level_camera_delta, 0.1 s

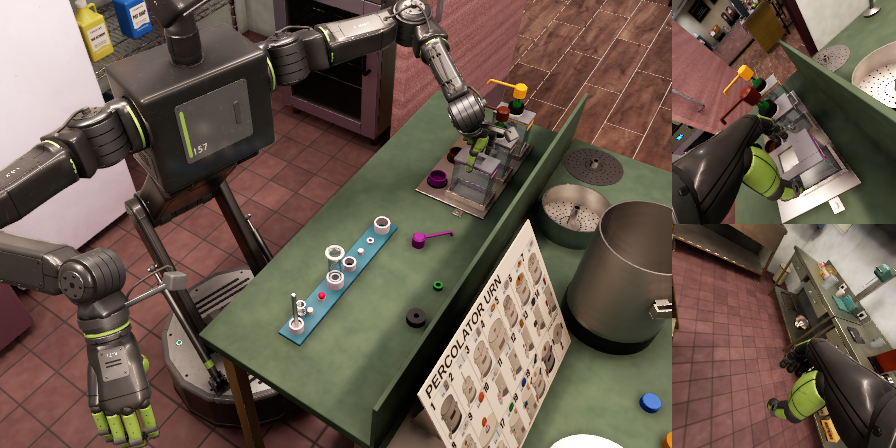R -280 801 385, 0 100 -1, 30 -1 -95, 50, tips 15 14 124, 21 79 125, 4 80 125, -12 80 122, -27 82 109. L 340 933 1103, -1 100 2, -57 1 -82, 68, tips 15 -5 125, 24 -88 125, 6 -88 126, -10 -41 62, -21 -39 57. Base. Camera 1066, -1 73 69, 100 1 0

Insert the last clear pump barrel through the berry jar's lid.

R500500500500500500501t500501500i500500500m500500500r500501500l500500500 Lt500500500i500500500m500500500r500501503l501500502 B500500500
